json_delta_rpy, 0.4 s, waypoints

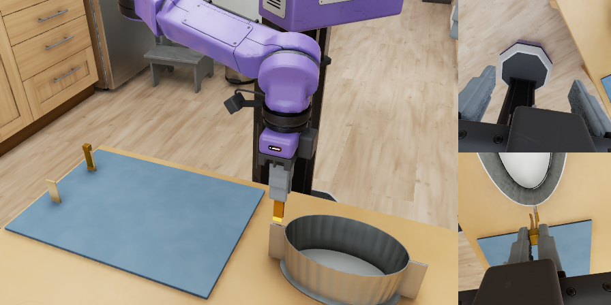R 501 -407 910, 0 -1 -100, 68 -73 1, 13. L 480 -13 1110, 0 0 -100, 0 -100 0, 94. Base. Camera 959 -703 1349, -75 34 -56, 42 91 -1

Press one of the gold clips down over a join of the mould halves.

{"right": {"position": {"x": 0.8, "y": -1.5, "z": -11.9}, "rotation": {"roll": 0.5, "pitch": -0.2, "yaw": 0.5}, "grip": 0.00}, "left": {"position": {"x": 0.1, "y": 0.1, "z": -0.1}}}
